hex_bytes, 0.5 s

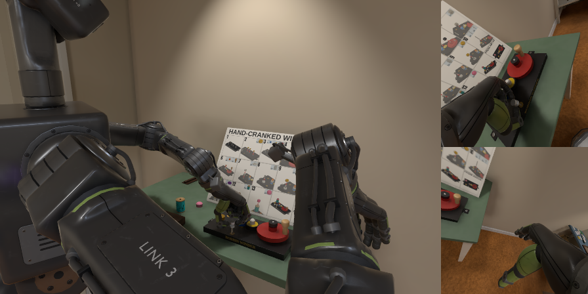R 214 296 440, -1 100 0, 84 1 54, 96, tips 15 -12 123, 21 106 124, 4 106 125, -13 107 122, -28 104 102. L 29 427 739, -7 100 -3, -94 -7 -32, 9, tips 18 -30 105, 18 -63 107, 7 -43 68, -10 -42 59, -22 -39 54. Base. Camera 1264, 0 24 97, 100 1 0

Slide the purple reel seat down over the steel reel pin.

7FE7FC7FF8008008000008008008008008008008008008008008008008008008007F6812771800800800E427FD8268047FA7D78077FF8058427FA80282D7FD7FF81D800800800
